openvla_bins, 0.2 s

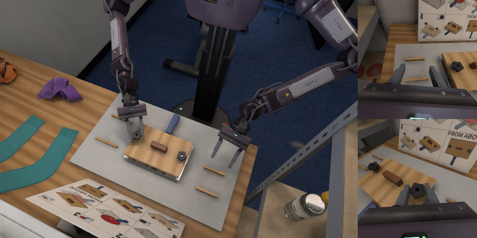R -170 65 915, 17 99 4, -97 17 -16, 37. L 159 151 837, -46 88 13, -84 -48 26, 60. Base. Camera 910, 3 -53 -84

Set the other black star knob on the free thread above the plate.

129 130 131 128 128 128 1 128 128 128 128 128 128 138 128 128 128
